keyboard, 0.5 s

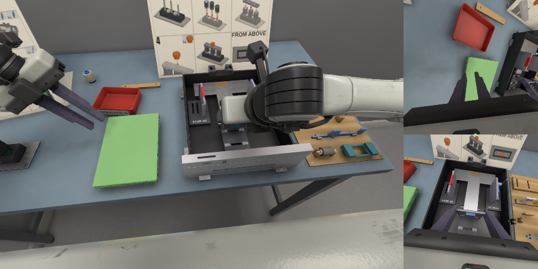R 93 366 306, -7 82 56, 99 0 11, 79. L -277 360 287, 42 90 5, 81 -40 43, 24. Base. Head -6 56. Camera 444, 0 83 56, 100 0 0

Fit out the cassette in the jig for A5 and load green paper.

R> f13 w1 x10
